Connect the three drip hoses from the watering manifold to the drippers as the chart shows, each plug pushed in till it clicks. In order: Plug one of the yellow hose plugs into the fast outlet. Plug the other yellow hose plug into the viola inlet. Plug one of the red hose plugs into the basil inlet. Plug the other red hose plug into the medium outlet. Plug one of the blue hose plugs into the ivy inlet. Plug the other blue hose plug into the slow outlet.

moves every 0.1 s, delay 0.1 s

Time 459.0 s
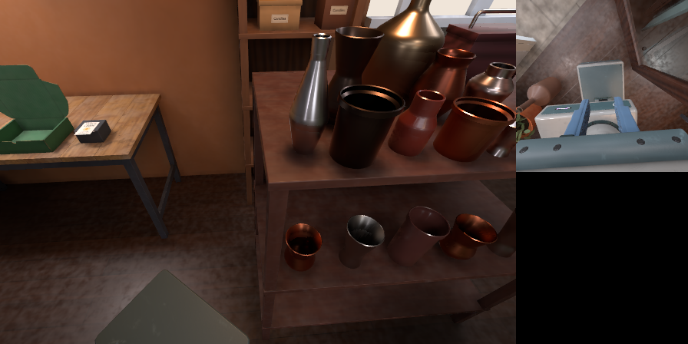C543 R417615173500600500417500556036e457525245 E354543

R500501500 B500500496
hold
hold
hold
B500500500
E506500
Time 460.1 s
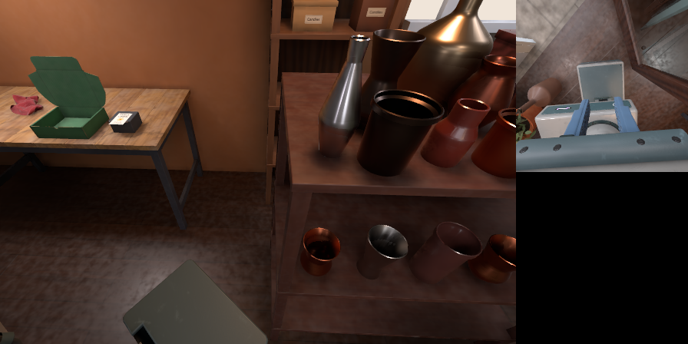C543 R409615189500600500428500569036e461525253 E364543

E621500
E638500
E653500
E665500
E675500
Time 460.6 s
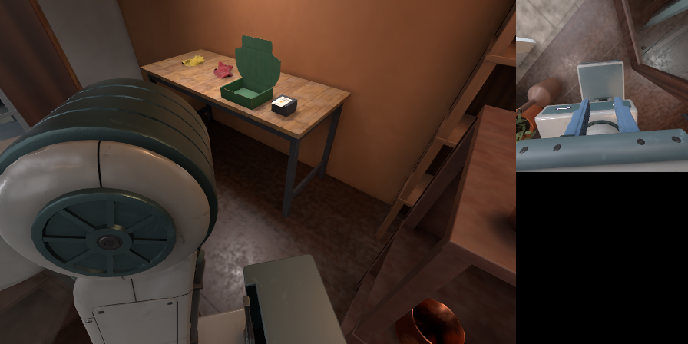C543 R408615258500600500489500599036e488525274 E404543

E683500
E688500
E690500
E688500
E684500
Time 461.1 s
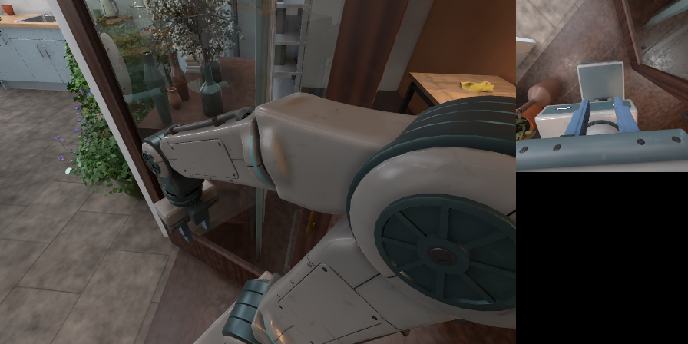C543 R479615323500600500578500563036e536525264 E461543

E677500
E668500
E656500
E641500
E624500
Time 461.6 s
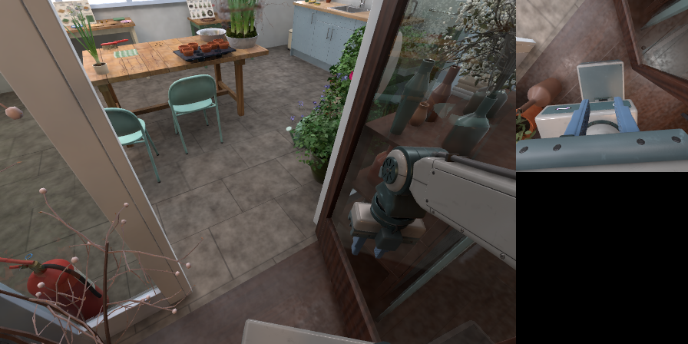C543 R567615304500600500597500476036e554525223 E514543

E605500
E585500
E563500
E541500
hold
